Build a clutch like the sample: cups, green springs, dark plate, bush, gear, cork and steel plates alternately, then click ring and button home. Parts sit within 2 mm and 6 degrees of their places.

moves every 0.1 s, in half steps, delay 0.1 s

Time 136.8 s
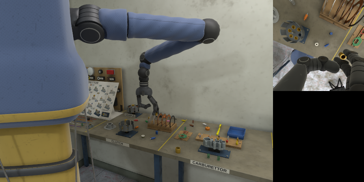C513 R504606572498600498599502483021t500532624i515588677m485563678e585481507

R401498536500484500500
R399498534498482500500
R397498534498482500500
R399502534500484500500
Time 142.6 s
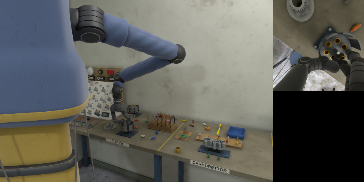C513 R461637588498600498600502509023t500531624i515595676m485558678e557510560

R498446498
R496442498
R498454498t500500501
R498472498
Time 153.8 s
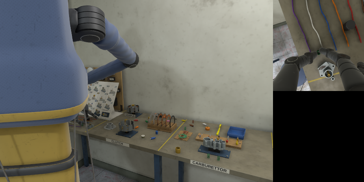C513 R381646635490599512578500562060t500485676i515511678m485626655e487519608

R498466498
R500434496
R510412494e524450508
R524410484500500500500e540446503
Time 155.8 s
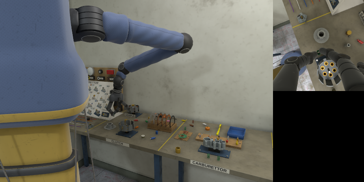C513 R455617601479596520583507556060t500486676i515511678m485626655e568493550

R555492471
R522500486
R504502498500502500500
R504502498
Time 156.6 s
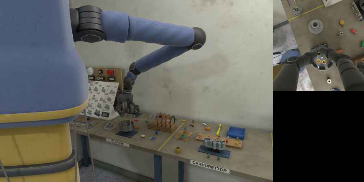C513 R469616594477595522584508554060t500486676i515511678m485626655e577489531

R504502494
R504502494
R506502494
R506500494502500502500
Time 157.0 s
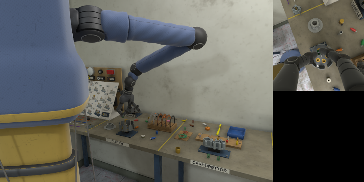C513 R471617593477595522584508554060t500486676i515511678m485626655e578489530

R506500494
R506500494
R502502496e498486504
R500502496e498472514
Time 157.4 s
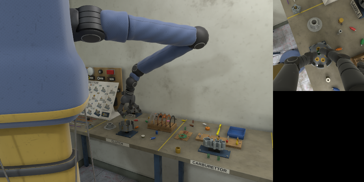C513 R472618593476594522583508555060t500486676i515511678m485626655e579488527

R502502496e500466514
R506502494e500468510
R508502494e498468512
R504510494e494468524
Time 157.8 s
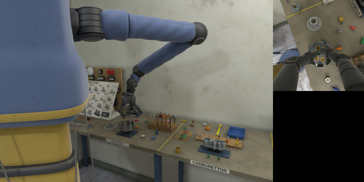C513 R473619592476594522583508555060t500486676i515511678m485626655e578482531

R502518496e485464540
R500522498e483468544
R500522500e483476540
R500514498e492490520
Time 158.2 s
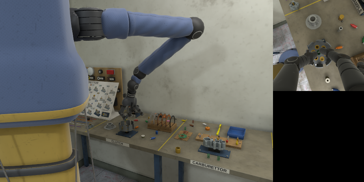C513 R474623592476594522583509554060t500486676i515511678m485626655e575474539

Re496498502
R498496496
hold
hold
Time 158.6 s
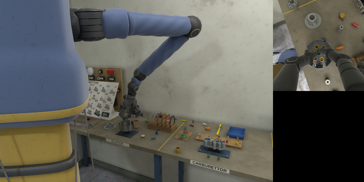C513 R475625592476594522584509554060t500486676i515511678m485626655e574473542

hold
R482504506e498512510
R468510511e492524522
R472518511e490530520
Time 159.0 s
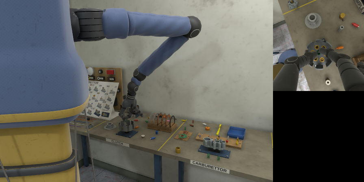C513 R473626592476594522583509554060t500486676i515511678m485626655e573474544

R482524508e496538504
R492526500e500536494
R498524496e498524498
R498518498e496506508
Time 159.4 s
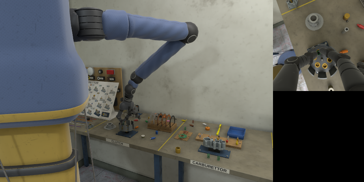C513 R469631594476595522584508554060t500486676i515511678m485626655e571481547

R498512498e494498512
R498506500e496494510
R498504498e500496504
R498502498e500498502
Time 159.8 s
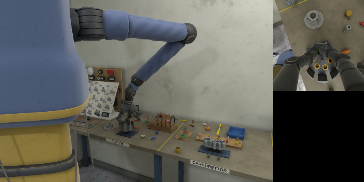C513 R469635594476594522583508554060t500486676i515511678m485626655e570481550

R500502496
R500502496
hold
R496502498e500498504
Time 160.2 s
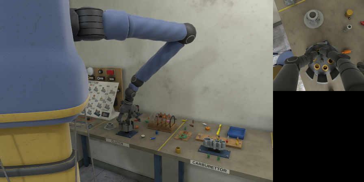C513 R470636594476594522584508554060t500486676i515511678m485626655e569481550

Re498494508
hold
R498498498
hold
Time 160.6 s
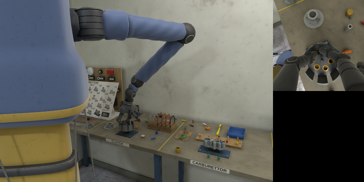C513 R469636594476594522584509554060t500486676i515511678m485626655e569481552

hold
hold
Rt500495500i500506500
Rt500491500i500505499
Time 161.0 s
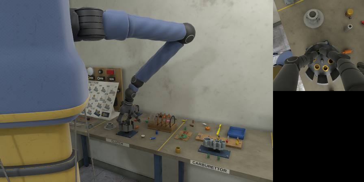C513 R469637594476594522584508554060t500486676i515511678m485626655e568481552

Rt500492499i500506499
Rt500491500i500506500
Rt500492502i500503501
Rt500493503i500500501
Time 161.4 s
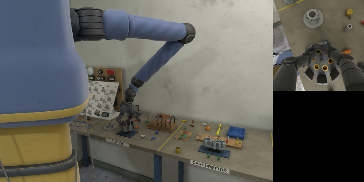C513 R470636594476594522584509554068t500481674i515517677m485626655e569481552

Rt500497504
Rt500501503i500498500
Rt500503503
Rt500503501
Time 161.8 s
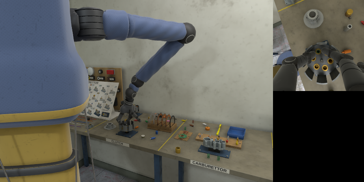C513 R470636594475594522583509554068t500481677i515518678m485626655e569480552

Rt500502500
Rt500500498
R498492498t500495498
R498464498t500494498e519502464
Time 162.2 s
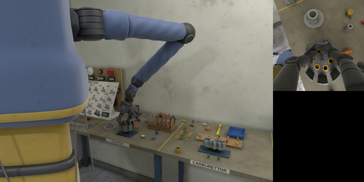C513 R469637594476594522583509554064t500485677i515517678m485626655e568481552

R500434496500502500500t500495498e535502433
R516420480500506500500t500499500i500501500e546504401
R537424465498512500500t500501501e546496389
R561456449498518498500t500501502e542494385
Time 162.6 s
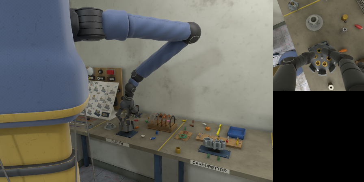C513 R471625593476594523585509553070t500479675i515517678m485626655e575481539

R575486437496522498500i500501500e538490385
R581502431496524498500
R583502431496524498500
R581504429496524498500
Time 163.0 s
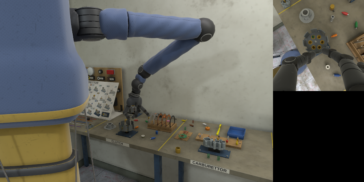C513 R487620580481595524592509539070t500480677i515518678m485626655e584479514

R583502427496524498500
R581502427496524498500
R581502429496524498500e502484382
R581502431496524498500e496488380
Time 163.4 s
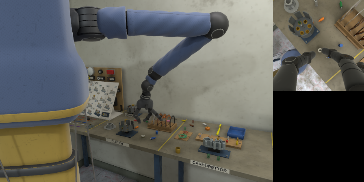C513 R505621566486596524597509521070t500480677i515518678m485626655e587476487

R581500431496524498500
R581502431496524496500
R581504429494524496500e484482400
R581500431496524498500e482484402
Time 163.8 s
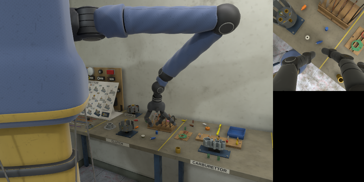C513 R524622551492597523600508503070t500480677i515518678m485626655e586472463

R581500431496524498500e478480410
R583502429496524498500e478486414
R581500433496524498500e477480428
R581502431496524496500e477480436
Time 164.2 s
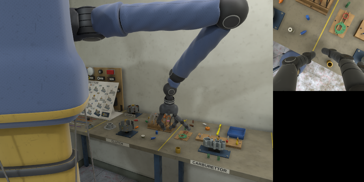C513 R543622536497598521598507484070t500480677i515518678m485626655e582468441

R581502433496524496500e477482442
R581502431496524498500e477484446
R581502433496524498500e477484448
R583500433496526496500e481486460
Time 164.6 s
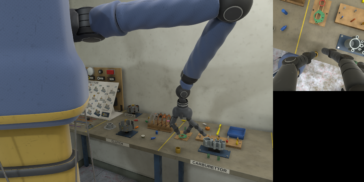C513 R561624522502598519594505466070t500480677i515518678m485626655e576464427

R581502435496524496500e483490466
R581502435496524498500e483494468
R579506435496524498500e486498474
R563534451496518498500e510498518
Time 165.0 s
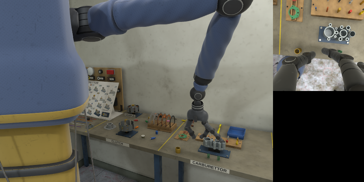C513 R580624507506599515586502449070t500480677i515518678m485626655e572461417

R545562467496512498500e537490575
R522570486498508498500e548490607
R504556498e542492603
R496530500e527498570
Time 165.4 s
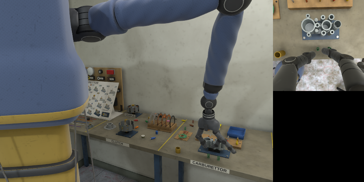C513 R591636499508599513580501440070t500480677i515518678m485626655e576458428

Re511500530
hold
hold
hold
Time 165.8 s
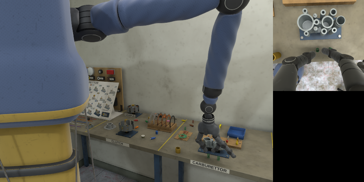C513 R590640499509599512580500440070t500480677i515518678m485626655e579457436

hold
R500500506
hold
R498498504
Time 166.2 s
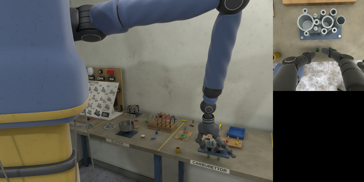C513 R591640499509599513580501440070t500480677i515518678m485626655e579457437

hold
hold
R496508502
R494518504e513512538
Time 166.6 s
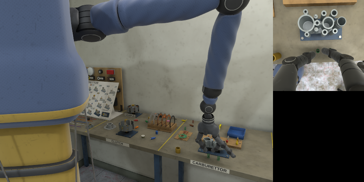C513 R591640500509599513580500440070t500480677i515518678m485626655e580457437

R496518504e515506546
R496516502e515506548
R496512500e513502544
R496510502e511504540
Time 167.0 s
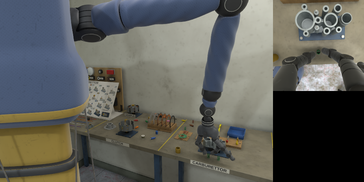C513 R590645500509599512580501440070t500480677i515518678m485626655e582458444

Re506506520
R498498500
hold
hold
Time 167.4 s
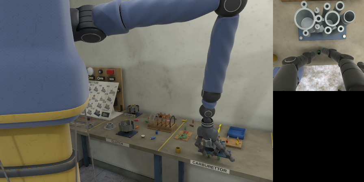C513 R590646500509599512580500440070t500480677i515518678m485626655e583458448

hold
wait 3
R498496498
hold
hold
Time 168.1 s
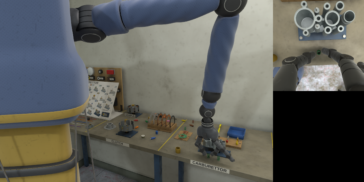C513 R590646500509599512580500440070t500480677i515518678m485626655e583458448

hold
Rt500506500i500492499
hold
Ri500492499
Rt500503500i500493499
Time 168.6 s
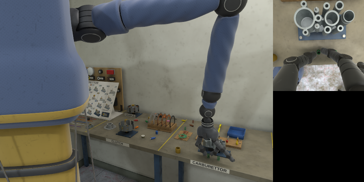C513 R590646500509599512580500440063t500484677i515514678m485626655e583458448

Rt500504499i500491498
Rt500505499i500491498
Rt500507498i500489496
Rt500508497i500488495
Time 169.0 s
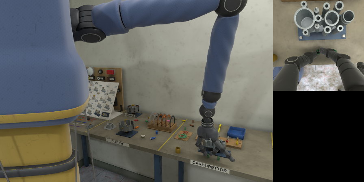C513 R590646500509599513580500440062t500485677i515511678m485626655e583458448

Rt500509496
hold
hold
R498464500
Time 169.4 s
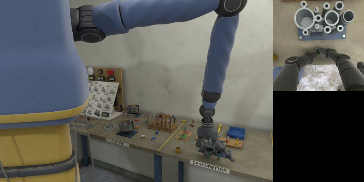C513 R590646500509599513580500440060t500486677i515511678m485626655e583458448

R494430502e483462456
R480412510500498500500e479456450
R464414525e483462464
R441442547502496500500e494484490
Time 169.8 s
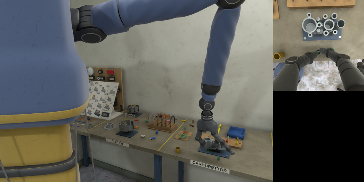C513 R588634501509599513580500441060t500486677i515511678m485626655e579450439

R421472565504494500500e506510514
R413488572504494500500e513520528
R413488572504494500500e515524536
R411488570504494500500e517526542
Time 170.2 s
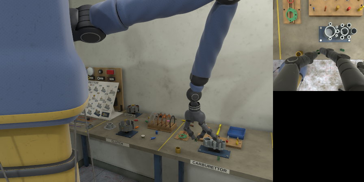C513 R573625513509598515583501444060t500486677i515511678m485626655e579449439

R411488568504494500500e517530544
R411488570506494500500
R413488568506494500500
R413488568504494502500
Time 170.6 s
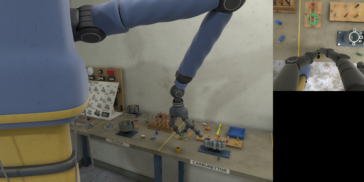C513 R554623528509598519585503447060t500486677i515511678m485626655e583455449

R413490568504494502500
R411490570504496500500e515542570
R413488570504496500500
R411486570504494500500
